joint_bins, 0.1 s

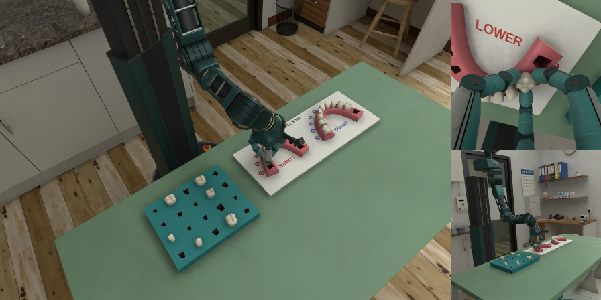R joints 26 16 82 40 -94 97, 464 -111 50, 0 0 -100, -49 -87 0, 20, tips 0 -17 152, 15 9 152, -17 10 152. Torso joints 806. Base. Camera 702 -605 776, -39 48 -78, 83 56 -7

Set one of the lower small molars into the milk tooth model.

128 128 128 128 128 128 9 128 126 129 130 129 129 126 129 129 128 128 128 128
